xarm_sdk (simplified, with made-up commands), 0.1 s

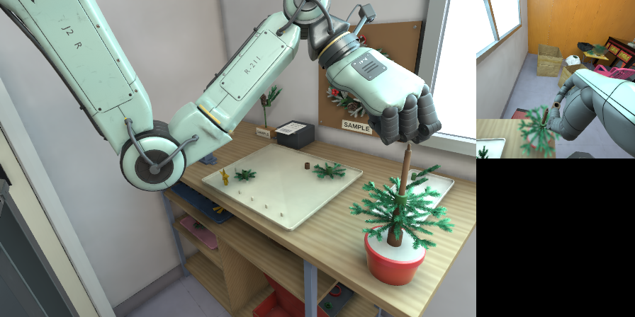R 517 -246 308, 36 -9 -93, -23 -97 0, 4, tips 23 39 128, 24 70 131, 8 54 76, -13 51 68. Camera 73 -480 521, 44 78 -44, 84 -54 -12
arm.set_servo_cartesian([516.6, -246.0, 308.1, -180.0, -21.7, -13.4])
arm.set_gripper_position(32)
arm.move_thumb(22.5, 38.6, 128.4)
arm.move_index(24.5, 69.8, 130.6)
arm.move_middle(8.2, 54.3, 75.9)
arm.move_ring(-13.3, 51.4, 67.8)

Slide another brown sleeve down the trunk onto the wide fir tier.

arm.set_servo_cartesian([520.8, -247.9, 307.0, -180.0, -21.7, -13.3])
arm.set_gripper_position(0)
arm.move_thumb(23.4, 43.7, 125.9)
arm.move_index(25.5, 64.2, 128.0)
arm.move_middle(8.2, 53.8, 76.1)
arm.move_ring(-13.3, 50.5, 68.2)
